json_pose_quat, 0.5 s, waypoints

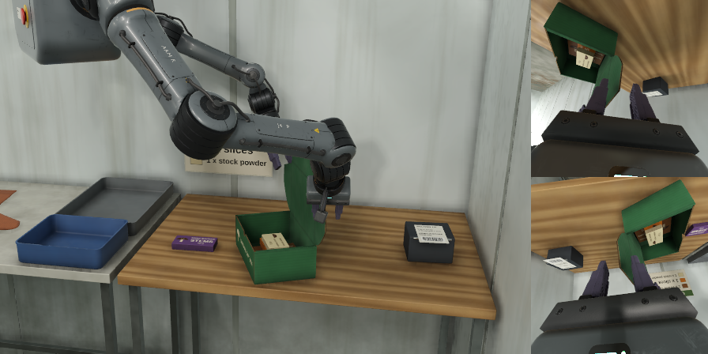R 491 -336 212, 35 53 -78, -84 55 0, 41. L 593 36 212, 3 -63 -77, 100 4 1, 40. Base. Camera -300 -1473 766, 46 83 -32, 88 -48 1
{"right": {"position": [0.491, -0.336, 0.212], "rotation": [0.295, -0.448, 0.829, 0.157], "gripper": 0.041}, "left": {"position": [0.593, 0.036, 0.212], "rotation": [0.245, 0.653, 0.678, -0.232], "gripper": 0.040}, "base": [0.000, 0.000, 0.000]}

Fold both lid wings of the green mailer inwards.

{"right": {"position": [0.494, -0.323, 0.196], "rotation": [0.295, -0.448, 0.829, 0.156], "gripper": 0.001}, "left": {"position": [0.589, 0.023, 0.196], "gripper": 0.000}}
